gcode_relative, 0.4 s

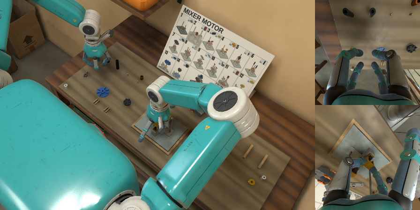R 382 -55 98, 1 0 -100, -1 100 0, 16, tips 0 -14 122, 94 0 110, 0 15 123, -95 0 110. L 425 298 120, 0 0 -100, 71 -71 0, 32, tips 0 23 123, 22 0 123, 0 -22 123, -23 0 123. Base. Camera -55 -352 1034, 45 31 -84, 64 -77 6

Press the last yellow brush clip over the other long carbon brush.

T1 G91 G1 X-1.3 Y0.4 Z-10.2 A0.0 B0.0 C0.0 S0.6
